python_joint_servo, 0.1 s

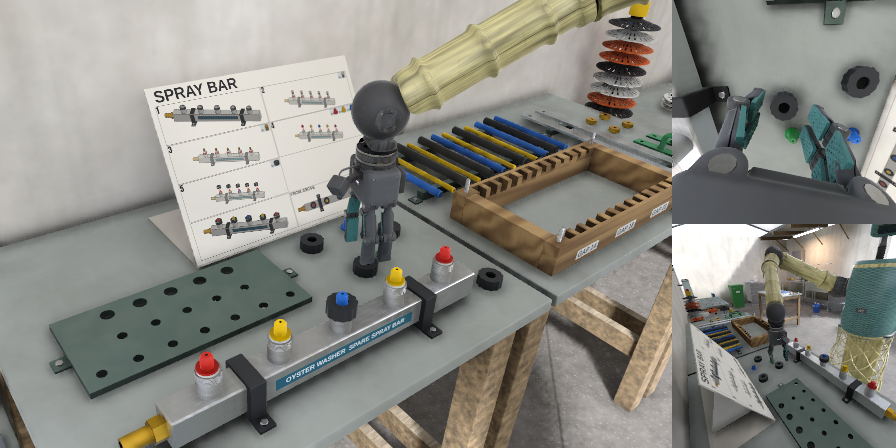R joints 121 34 42 103 -67 -59 -8, 751 -190 60, 0 0 -100, 86 -51 0, 58. Torso joints 635. Base. Camera 273 530 613, 52 -68 -52, -77 -63 6
arm.servo_j([2.118, 0.594, 0.734, 1.791, -1.177, -1.024, -0.148])
arm.gripper.move(0.058)
torso.move(0.635)
base.move(0.000, 0.000, 0.000)

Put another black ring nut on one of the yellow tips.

arm.servo_j([2.109, 0.592, 0.727, 1.791, -1.183, -1.012, -0.146])
